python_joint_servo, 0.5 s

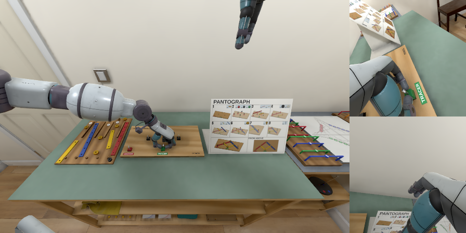R joints 138 29 -74 101 77 -105 74, 689 -14 528, 0 0 -100, 99 -11 0, 119, tips 21 -14 152, 30 130 154, 6 130 155. L joints 126 65 -122 119 97 -40 -18, 558 226 25, -14 8 -99, -41 90 13, 8, tips 26 -37 134, 27 -73 135, 9 -56 78. Torso joints 454. Base. Camera 209 30 572, 72 27 -63, 35 -94 0
right.servo_j([2.401, 0.511, -1.290, 1.770, 1.349, -1.825, 1.289])
right.gripper.move(0.119)
right.move_thumb(0.021, -0.014, 0.152)
right.move_index(0.030, 0.130, 0.154)
right.move_middle(0.006, 0.130, 0.155)
left.servo_j([2.200, 1.137, -2.138, 2.085, 1.700, -0.704, -0.318])
left.gripper.move(0.008)
left.move_thumb(0.026, -0.037, 0.134)
left.move_index(0.027, -0.073, 0.135)
left.move_middle(0.009, -0.056, 0.078)
torso.move(0.454)
base.move(0.000, 0.000, 0.000)

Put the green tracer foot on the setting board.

left.servo_j([2.180, 1.189, -2.137, 2.127, 1.620, -0.617, -0.323])
left.gripper.move(0.000)
left.move_thumb(0.027, -0.053, 0.126)
left.move_index(0.030, -0.060, 0.128)
base.move(0.000, 0.000, -0.001)
